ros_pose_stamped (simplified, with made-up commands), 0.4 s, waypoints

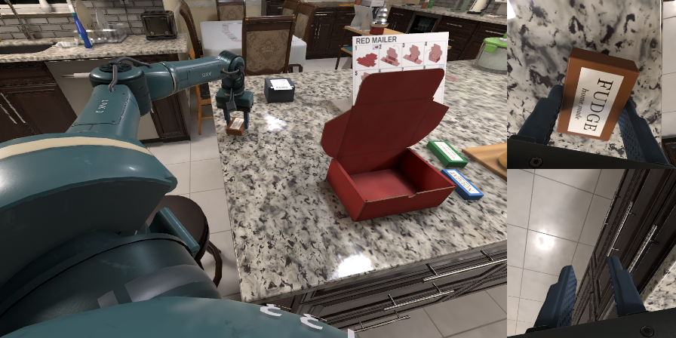R 423 -233 1060, 17 0 -98, 1 100 0, 32. L 512 581 960, 15 10 -98, -53 85 1, 54. Base. Head 46 42. Camera 88 61 1349, 52 54 -67, 72 -69 0
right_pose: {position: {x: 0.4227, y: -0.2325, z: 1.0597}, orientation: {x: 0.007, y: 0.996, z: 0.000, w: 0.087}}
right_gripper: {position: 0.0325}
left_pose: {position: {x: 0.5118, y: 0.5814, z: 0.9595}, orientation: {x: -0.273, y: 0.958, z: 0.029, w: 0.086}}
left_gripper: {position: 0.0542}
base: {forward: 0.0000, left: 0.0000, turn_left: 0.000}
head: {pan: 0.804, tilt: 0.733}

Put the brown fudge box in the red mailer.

right_pose: {position: {x: 0.4222, y: -0.2328, z: 1.0598}, orientation: {x: 0.007, y: 0.996, z: 0.001, w: 0.088}}
left_pose: {position: {x: 0.4187, y: 0.4720, z: 1.0332}, orientation: {x: -0.267, y: 0.960, z: 0.028, w: 0.084}}
left_gripper: {position: 0.0447}
